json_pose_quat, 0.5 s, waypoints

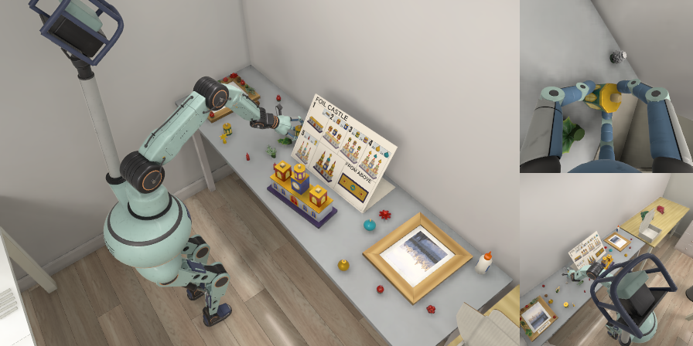R 718 75 42, 75 -17 -64, 13 -91 39, 38, tips 0 -27 146, 23 13 146, -24 15 146. Base. Camera -157 -1135 1474, 30 58 -75, 82 -56 -10
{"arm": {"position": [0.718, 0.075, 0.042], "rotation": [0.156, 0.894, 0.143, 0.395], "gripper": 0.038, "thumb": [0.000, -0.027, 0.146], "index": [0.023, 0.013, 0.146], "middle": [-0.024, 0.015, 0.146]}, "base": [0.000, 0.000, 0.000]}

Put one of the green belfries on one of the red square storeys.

{"arm": {"position": [0.653, 0.064, 0.102], "rotation": [0.138, 0.886, 0.183, 0.403], "gripper": 0.024, "thumb": [0.000, -0.010, 0.140], "index": [0.003, 0.002, 0.136], "middle": [-0.004, 0.000, 0.135]}}
